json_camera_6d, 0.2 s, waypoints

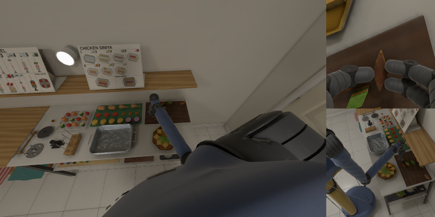R -74 78 1078, -1 62 79, -92 -32 24, 15, tips 0 -21 159, 15 16 160, -15 17 160. Base. Head -29 52. Camera 949, 0 -62 -79
{"arm": {"position": [-0.074, 0.078, 1.078], "rotation": [-0.399, 0.720, -0.568, -0.917, -0.317, 0.242], "gripper": 0.015, "thumb": [0.000, -0.021, 0.159], "index": [0.015, 0.016, 0.160], "middle": [-0.015, 0.017, 0.160]}, "base": [0.000, 0.000, 0.000], "head": [-0.500, 0.900]}

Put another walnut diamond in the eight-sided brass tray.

{"arm": {"position": [-0.050, 0.086, 1.055], "rotation": [-0.309, 0.748, -0.587, -0.951, -0.242, 0.192], "gripper": 0.001, "thumb": [0.000, -0.017, 0.157], "index": [0.015, 0.013, 0.159], "middle": [-0.015, 0.013, 0.157]}, "base": [0.000, 0.000, 0.000], "head": [-0.498, 0.900]}
